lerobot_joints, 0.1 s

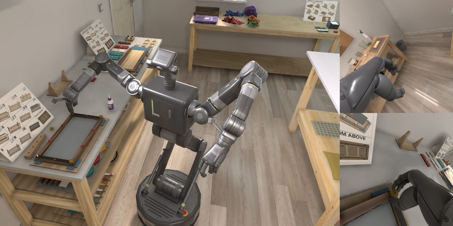R joints 51 110 -69 108 65 -89 124, 200 -660 61, 0 0 -100, -48 -88 0, 20, tips 14 28 125, 24 64 125, 6 63 126, -10 43 56, -22 42 51. L joints 22 147 -27 120 -20 37 146, 331 393 272, 0 0 -100, -95 30 0, 46, tips 15 -16 124, 24 -77 125, 6 -77 125, -10 -40 66, -22 -39 60. Torso joints 294. Base. Camera 1015 607 1119, -68 -40 -62, -52 85 1
{"right_j1.pos": 51.2, "right_j2.pos": 110.1, "right_j3.pos": -68.6, "right_j4.pos": 108.2, "right_j5.pos": 65.4, "right_j6.pos": -88.7, "right_j7.pos": 124.3, "right_grip.pos": 21, "right_thumb_x.pos": 14.3, "right_thumb_y.pos": 28.3, "right_thumb_z.pos": 124.5, "right_index_x.pos": 24.3, "right_index_y.pos": 63.8, "right_index_z.pos": 125.2, "right_middle_x.pos": 5.7, "right_middle_y.pos": 62.7, "right_middle_z.pos": 125.6, "right_ring_x.pos": -10.0, "right_ring_y.pos": 43.3, "right_ring_z.pos": 55.6, "right_little_x.pos": -21.8, "right_little_y.pos": 41.5, "right_little_z.pos": 50.6, "left_j1.pos": 21.6, "left_j2.pos": 146.7, "left_j3.pos": -26.7, "left_j4.pos": 119.6, "left_j5.pos": -19.6, "left_j6.pos": 37.2, "left_j7.pos": 146.4, "left_grip.pos": 48, "left_thumb_x.pos": 14.8, "left_thumb_y.pos": -16.1, "left_thumb_z.pos": 124.2, "left_index_x.pos": 23.7, "left_index_y.pos": -76.9, "left_index_z.pos": 125.2, "left_middle_x.pos": 5.7, "left_middle_y.pos": -77.0, "left_middle_z.pos": 124.8, "left_ring_x.pos": -10.2, "left_ring_y.pos": -39.9, "left_ring_z.pos": 65.7, "left_little_x.pos": -21.6, "left_little_y.pos": -38.9, "left_little_z.pos": 59.8, "t1.pos": 294.2, "forward.pos": 0.0, "left.pos": 0.0, "turn_left.pos": 0.0}

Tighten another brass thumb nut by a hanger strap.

{"right_j1.pos": 51.6, "right_j2.pos": 112.7, "right_j3.pos": -70.5, "right_j4.pos": 110.8, "right_j5.pos": 63.1, "right_j6.pos": -83.0, "right_j7.pos": 118.8, "right_grip.pos": 24, "right_thumb_x.pos": 14.7, "right_thumb_y.pos": 28.1, "right_thumb_z.pos": 124.4, "right_index_x.pos": 24.2, "right_index_y.pos": 66.4, "right_index_z.pos": 125.2, "right_middle_x.pos": 5.7, "right_middle_y.pos": 64.7, "right_middle_z.pos": 125.6, "right_ring_x.pos": -10.1, "right_ring_y.pos": 43.6, "right_ring_z.pos": 55.5, "right_little_x.pos": -21.2, "right_little_y.pos": 41.1, "right_little_z.pos": 51.2, "left_j1.pos": 21.6, "left_j2.pos": 146.6, "left_j3.pos": -26.8, "left_j4.pos": 119.7, "left_j5.pos": -19.6, "left_j6.pos": 37.2, "left_j7.pos": 146.4, "left_grip.pos": 48, "left_thumb_x.pos": 14.9, "left_thumb_y.pos": -16.4, "left_thumb_z.pos": 124.2, "left_index_x.pos": 23.7, "left_index_y.pos": -76.2, "left_index_z.pos": 125.1, "left_middle_x.pos": 5.8, "left_middle_y.pos": -76.9, "left_middle_z.pos": 124.9, "left_ring_x.pos": -10.4, "left_ring_y.pos": -40.1, "left_ring_z.pos": 65.8, "left_little_x.pos": -21.3, "left_little_y.pos": -39.1, "left_little_z.pos": 59.1, "t1.pos": 294.6, "forward.pos": 0.0, "left.pos": 0.0, "turn_left.pos": 0.0}
